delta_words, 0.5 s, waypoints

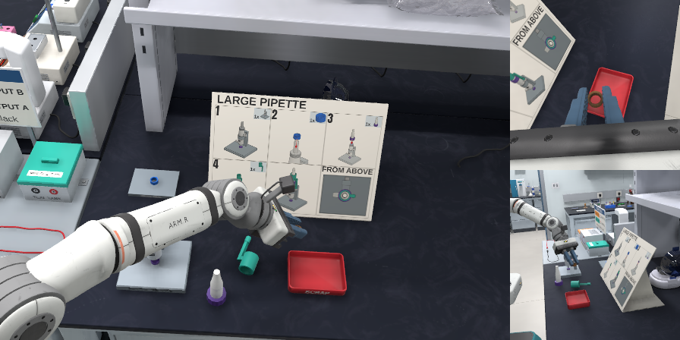R 139 806 600, 68 68 27, 36 1 -93, 19. Camera 977, 5 73 68, 100 -6 0

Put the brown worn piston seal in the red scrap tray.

R right 67 down 63 cw 6 close 19
